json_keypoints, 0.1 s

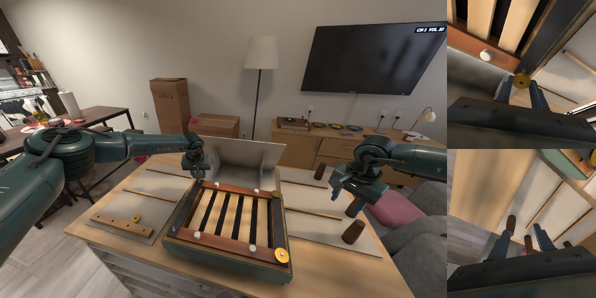R 438 -382 191, 7 -14 -99, 86 51 -1, 50. L 627 114 140, 30 2 -95, -4 100 1, 34. Base. Camera 120 1 583, 86 1 -52, 1 -100 0
{"right": {"points": [429.1, -365.6, 309.3, 407.9, -400.0, 191.0, 468.1, -364.1, 190.6]}, "left": {"points": [590.7, 111.3, 254.2, 626.1, 140.8, 140.2, 628.2, 86.6, 139.7]}, "base": [0.0, 0.0, 0.000]}

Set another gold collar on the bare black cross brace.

{"right": {"points": [428.9, -365.5, 309.5, 407.7, -399.9, 191.2, 468.0, -364.0, 190.8]}, "left": {"points": [584.9, 112.3, 247.3, 620.8, 124.6, 133.0, 621.6, 104.6, 132.9]}, "base": [0.1, 0.2, 0.000]}
